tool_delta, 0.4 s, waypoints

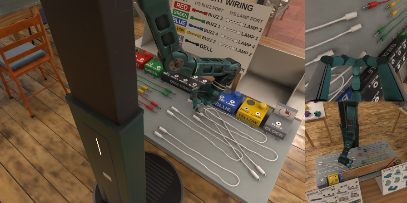R 200 748 746, -43 84 34, 19 -28 94, 0, tips 0 -10 137, 5 3 134, -9 5 138. Base. Camera 781, 0 70 71, 100 -1 0

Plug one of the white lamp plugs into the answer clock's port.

R461474430511474486511t500519484i481489481m524486475 B500500500
